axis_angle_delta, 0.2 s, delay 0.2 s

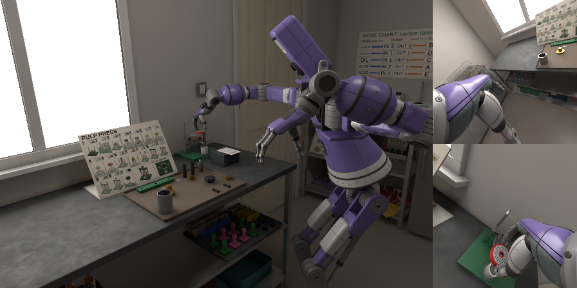R 584 -468 173, 0 0 -100, 70 -71 0, 43, tips 15 15 124, 24 73 125, 6 71 125, -10 41 59. L 329 452 322, 0 0 -100, -100 -9 0, 96, tips 15 12 123, 21 -106 124, 4 -106 125, -13 -107 122. Base. Camera 518 1264 611, -1 -96 -29, -100 2 -3

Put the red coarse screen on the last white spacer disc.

right position: 3.3 -7.8 1.1; rotation: -0.02 -0.06 -1.00 7.2; gripper: 2.8; thumb: 0.1 0.7 -0.1; index: -0.1 -0.3 0.0; middle: 0.0 -0.4 -0.1; ring: 0.0 0.0 0.0
left position: 0.0 0.0 0.0
base: 0.0 0.0 0.0
